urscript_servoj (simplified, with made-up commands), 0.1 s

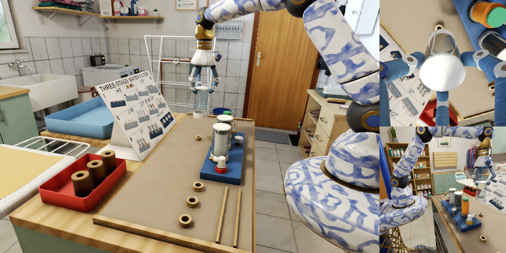R joints 22 32 -6 71 3 76 -149, 543 -225 235, 1 0 -100, -52 85 0, 51, tips 0 -33 146, 29 16 145, -29 17 146. Torso joints 557. Base. Camera 349 614 422, 26 -89 -37, -96 -28 2
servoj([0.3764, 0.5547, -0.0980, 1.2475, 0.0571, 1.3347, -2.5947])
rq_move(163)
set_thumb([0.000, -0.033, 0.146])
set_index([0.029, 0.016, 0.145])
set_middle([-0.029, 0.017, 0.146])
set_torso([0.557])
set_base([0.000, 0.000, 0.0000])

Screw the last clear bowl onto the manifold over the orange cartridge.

servoj([0.4007, 0.4311, -0.1025, 1.3425, 0.0467, 1.3713, -2.6257])
rq_move(190)
set_thumb([0.000, -0.015, 0.139])
set_index([0.005, 0.003, 0.134])
set_middle([-0.005, 0.003, 0.135])
set_base([0.000, 0.000, 0.0003])
